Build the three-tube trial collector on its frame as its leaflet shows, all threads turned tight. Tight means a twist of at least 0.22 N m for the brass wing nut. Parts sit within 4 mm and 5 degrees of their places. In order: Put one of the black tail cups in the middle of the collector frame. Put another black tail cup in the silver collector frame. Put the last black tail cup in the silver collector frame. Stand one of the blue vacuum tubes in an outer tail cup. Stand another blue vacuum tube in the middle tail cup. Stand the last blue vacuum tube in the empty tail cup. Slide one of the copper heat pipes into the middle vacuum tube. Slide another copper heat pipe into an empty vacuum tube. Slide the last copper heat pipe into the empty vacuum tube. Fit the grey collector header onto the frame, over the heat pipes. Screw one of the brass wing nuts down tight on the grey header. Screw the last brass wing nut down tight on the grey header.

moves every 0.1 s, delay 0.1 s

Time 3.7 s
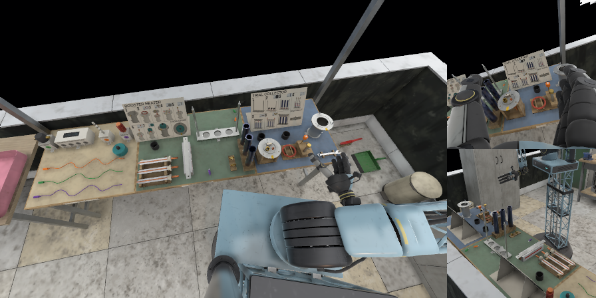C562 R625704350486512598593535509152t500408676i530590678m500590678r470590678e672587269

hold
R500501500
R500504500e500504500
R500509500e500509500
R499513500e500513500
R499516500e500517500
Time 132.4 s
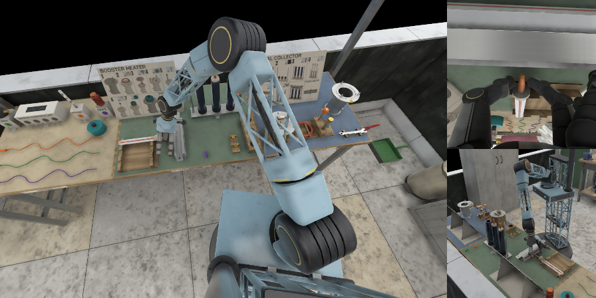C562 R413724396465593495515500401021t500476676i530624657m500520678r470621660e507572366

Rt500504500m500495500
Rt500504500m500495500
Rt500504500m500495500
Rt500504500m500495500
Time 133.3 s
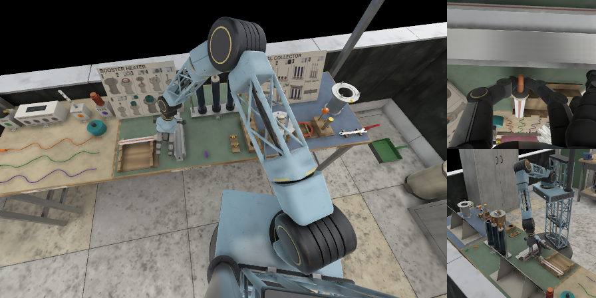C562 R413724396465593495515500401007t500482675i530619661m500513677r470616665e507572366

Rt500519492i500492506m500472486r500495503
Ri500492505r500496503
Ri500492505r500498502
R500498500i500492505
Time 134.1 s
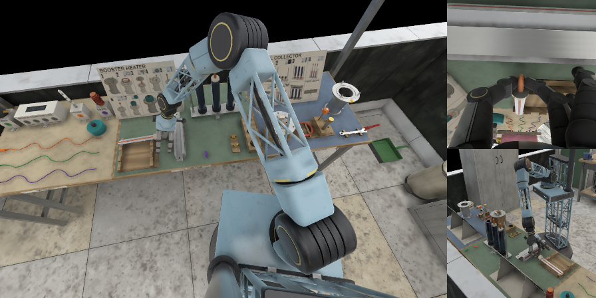C562 R415717396465593495515501401007t500482675i530601673m500513677r470607671e509566364

R506466502r500496502
R506465501r500495502
R509463502500500498500
R513459505500500495500i500499500r500495502
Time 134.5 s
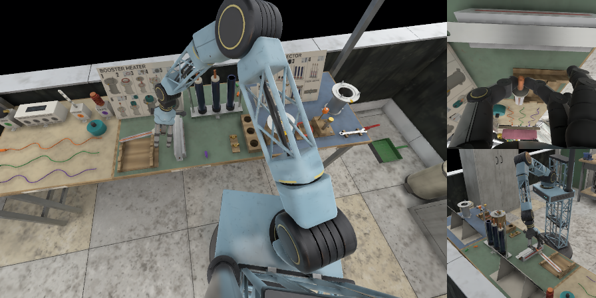C562 R417703397465594495515501401007t500482675i530595676m500513677r470601673e514556359

R520453509501500492500r500494502e501466475
R528448512502499488500
R533447515503499485500
R537448516503499483500
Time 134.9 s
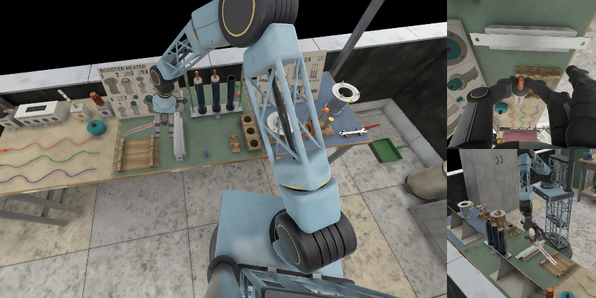C562 R427683401478597497516501401007t500482675i530594676m500513677r470595676e515541348

R538450517503499483500
R538450517503499482500
R539450518504499482500
R539451518504499482500
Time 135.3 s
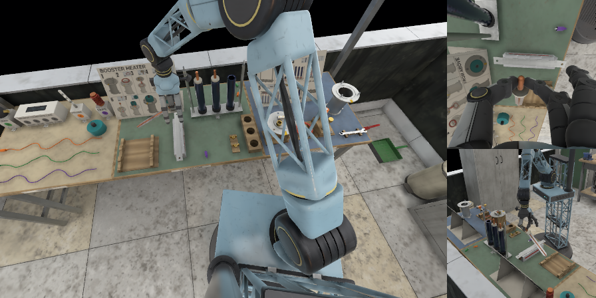C562 R443662408502600502517501402007t500482675i530594676m500513677r470594676e515532338

R539452517503499481500
R539452518503499481500
R539452518503499481500
R540451517503499482500e493494489
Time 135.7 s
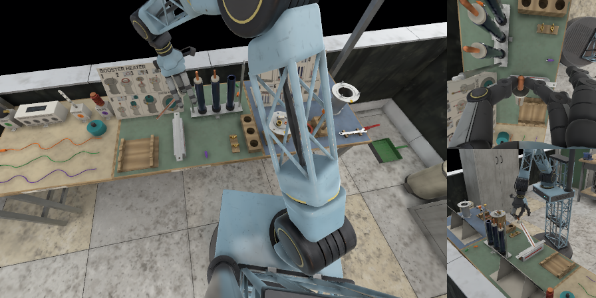C562 R460641415526596507520502402007t500482675i530594676m500513677r470594676e514528332

R540452518503499482500
R539453518503499481500
R540453519503500481500
R540453519503500481500
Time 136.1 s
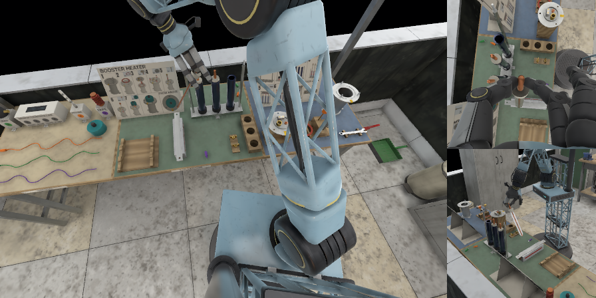C562 R477621422549586511521500402007t500482675i530594676m500513677r470594676e513526329

R540454521503499481500
R539455524503499481500
R539458529503499480500
R538463534503500480500
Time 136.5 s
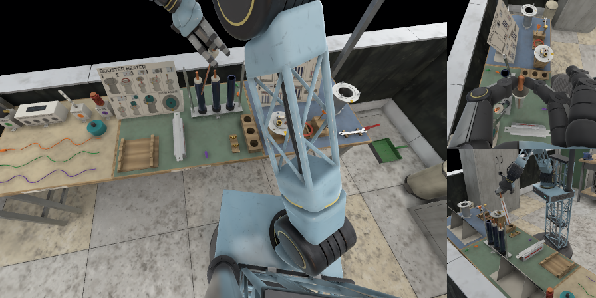C562 R494601431569571514522498402007t500482675i530594676m500513677r470594676e512527330

R532475542503500483500
R525486547503499485500
R517494541502499489500
R510498530501499492500
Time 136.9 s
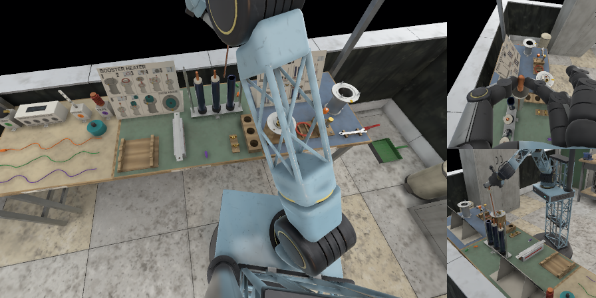C562 R507591448583553516522496402007t500482675i530594676m500513677r470594676e508537340

R506499516
hold
hold
R500499499501500499500
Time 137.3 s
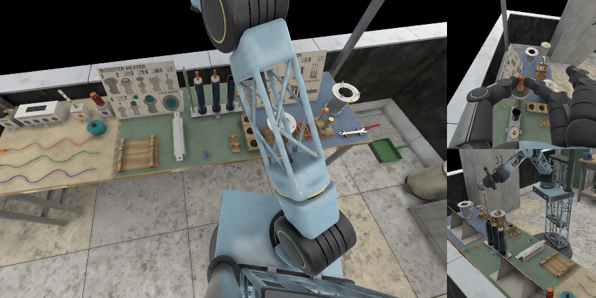C562 R509591454585549517522496402007t500482675i530594676m500513677r470594676e506540343

hold
R500502500
R499510499503499499500
R498519497505499498500
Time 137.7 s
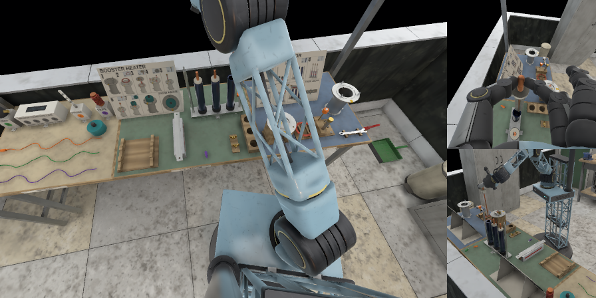C562 R509591454586548517522497402007t500482675i530594676m500513677r470594676e506540342

R498523497504500498500
R499523499
R500523500
R500523500
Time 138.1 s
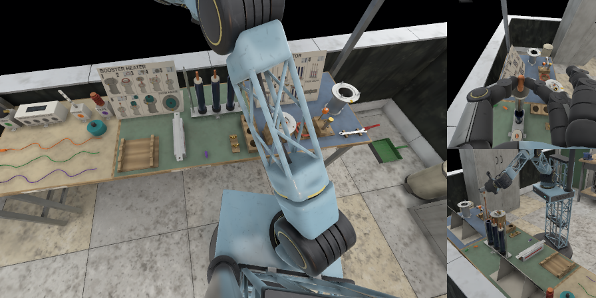C562 R508601453587545520522501402007t500482675i530594676m500513677r470594676e504541343

R500523500
R501526500
R501534500
R501541500
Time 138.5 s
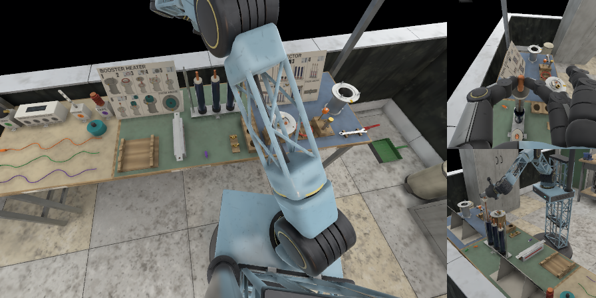C562 R509612453587545520522501402007t500482675i530594676m500513677r470594676e503545345

R501547500
R501549501
R501550500
R500548500
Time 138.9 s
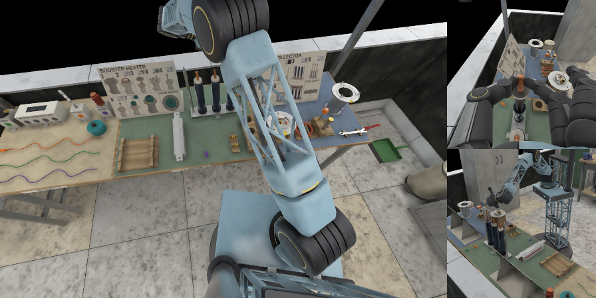C562 R509632454587545520522501402007t500482675i530594676m500513677r470594676e500552350

R500543500
R501537500
R501528500
R500520500
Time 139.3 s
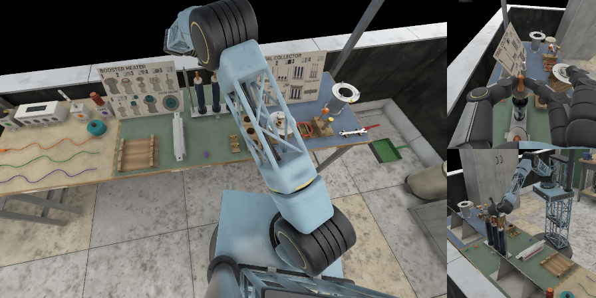C562 R509650454587545520522501402007t500482675i530594676m500513677r470594676e498560354

R500515499
R500515499
R500515500
R500514500
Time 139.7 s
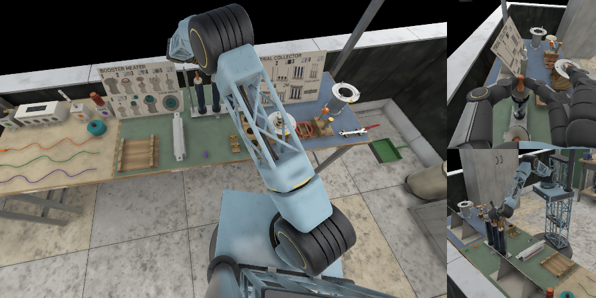C562 R509657454587545520522501402007t500482675i530594676m500513677r470594676e496563356

R501509500
hold
hold
R500503500t500510496m500486494
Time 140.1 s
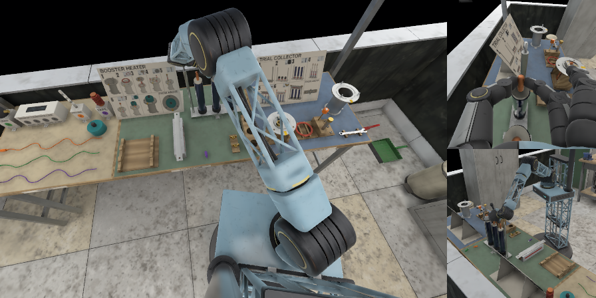C562 R509659454587545520522501402007t500482675i530594676m500513677r470594676e496564356

Rt500499500m500499500
R500504500m500501500
R501505500t500499500
Rt500499500
Rt500499500i500502499m500501500r500502499
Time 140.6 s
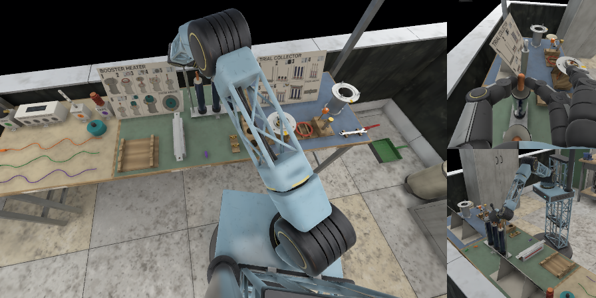C562 R509660454587545520522501402011t500481675i530594676m500515678r470594676e496565356

R500500500t500495500i500504498m500504500r500504498
Rt500495500m500505500
Rt500496500i500504498r500504498
Rt500499500i500513493m500503500r500511494
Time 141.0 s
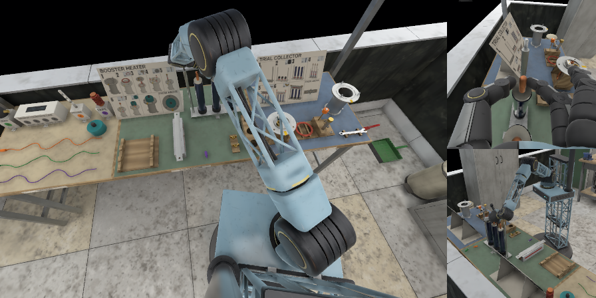C562 R509661454587545520522501402020t500476675i530598675m500519678r470598674e496565357

Ri500516491r500514492
Ri500516490r500519488
Ri500515490m500501500r500513492
Ri500512491r500509494
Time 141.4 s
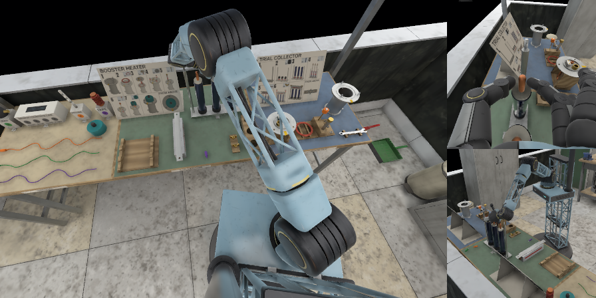C562 R509661454587546520522501402021t500476675i530616664m500521678r470616664e496565357

Rr500506496
Ri500504496r500506495
Rt500498501i500500499m500502501r500504497
Rt500485506i500494505m500516505r500496504
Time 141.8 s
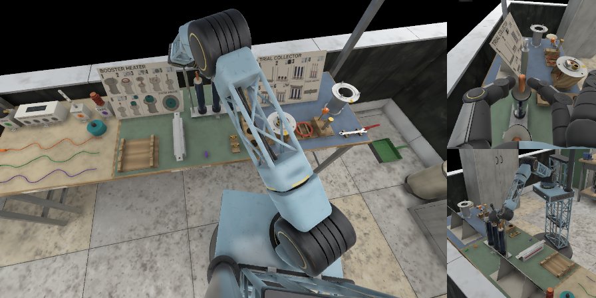C562 R509661454587546520522501402022t500476676i530621660m500522678r470623658e496565357

Rt500460507i500489508m500536506r500483512
Rt500443502i500480512m500549504r500472517
Rt500447497i500476513m500547499r500474515
Rt500462493m500537494r500482509
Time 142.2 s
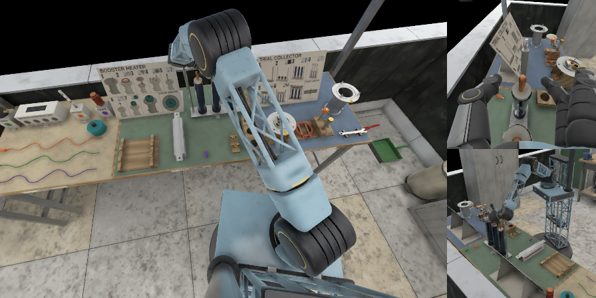C562 R509661454587546520522501402116t500429682i530600674m500568684r470599674e496565357

Rm500523494
hold
Rt500494498
R498496499t500496499i500499500
